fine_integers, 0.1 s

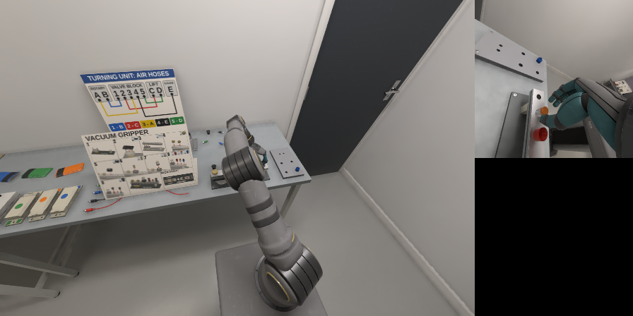R 501 -62 959, -2 0 -100, -56 -83 1, 27, tips 13 20 104, 18 59 105, 4 59 105. Base. Camera 19 142 1518, 68 -15 -72, -21 -98 0
50072,-6190,95883,29974,-9220,-317,2721,1303,1955,10448,1759,5939,10506,362,5932,10494,0,0,0

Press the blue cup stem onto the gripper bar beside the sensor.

50056,-8566,99952,30228,-8296,-311,3138,1311,1741,10449,1734,6148,10487,388,6134,10475,0,-1,0
